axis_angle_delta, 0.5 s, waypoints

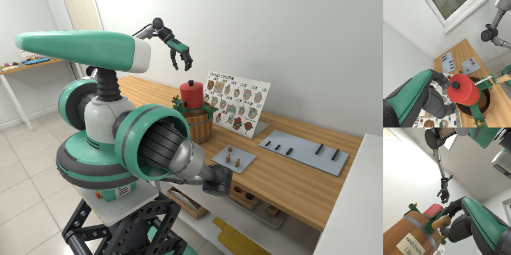R 323 99 154, 100 9 1, -3 26 97, 22, tips 16 29 124, 24 66 125, 6 64 125, -10 43 56, -22 42 51. L 528 173 383, 4 -2 -100, -22 98 -2, 43, tips 15 -18 124, 23 -75 125, 6 -76 126, -10 -40 66, -22 -39 59. Base. Camera -188 -598 669, 59 62 -52, 68 -73 -9

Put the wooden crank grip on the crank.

right position: 0.5 0.0 0.0; rotation: -0.29 -0.31 0.91 0.1; gripper: 0.8; thumb: 0.0 1.0 -0.3; index: 0.0 -0.5 -0.2; middle: 0.0 -0.5 -0.2; ring: 0.0 0.0 0.0; little: 0.1 -0.1 0.1
left position: -0.1 0.0 0.1; rotation: -0.58 0.79 0.21 0.8; gripper: 4.3; thumb: 0.0 0.0 0.0; index: 0.0 0.0 0.0; middle: 0.0 0.0 0.0; ring: 0.0 -0.1 0.0; little: 0.0 0.0 0.0
base: 0.0 0.0 0.0
